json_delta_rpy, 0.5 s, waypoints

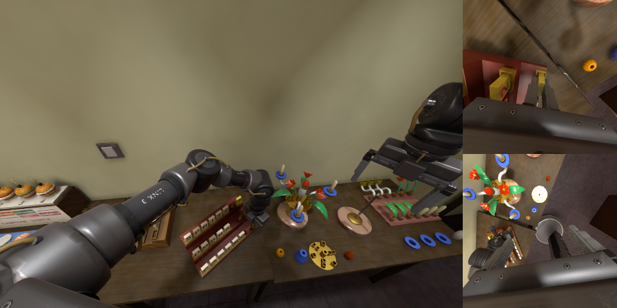R 450 -290 467, 0 0 -100, -59 -80 0, 110. L 517 -5 55, 0 0 -100, -61 -79 0, 10. Camera 134 19 772, 76 17 -62, 22 -97 0

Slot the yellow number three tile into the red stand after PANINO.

{"right": {"position": {"x": -0.1, "y": 0.1, "z": 0.1}}, "left": {"position": {"x": 0.0, "y": 0.8, "z": -0.2}, "rotation": {"roll": -0.1, "pitch": 0.5, "yaw": 0.0}, "grip": 0.28}}
